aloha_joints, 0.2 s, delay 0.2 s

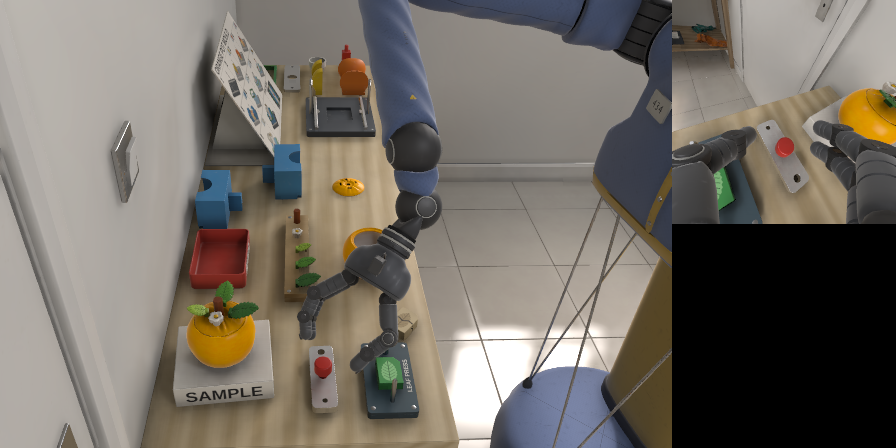R joints 101 19 -117 113 -31 -38 -153, 802 165 97, 61 45 -65, 71 -66 22, 72, tips 0 -48 176, 15 47 178, -15 47 178. Torso joints 639. Camera 968 844 858, -18 -78 -60, -98 21 3
[1.770, 0.331, -2.047, 1.971, -0.549, -0.665, -2.662, 0.47, 0.000, -0.048, 0.176, 0.015, 0.047, 0.178, -0.015, 0.047, 0.178, 0.639]

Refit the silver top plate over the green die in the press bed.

[1.729, 0.335, -2.079, 1.968, -0.424, -0.787, -2.726, 0.48, 0.000, -0.048, 0.176, 0.015, 0.048, 0.178, -0.015, 0.047, 0.178, 0.639]
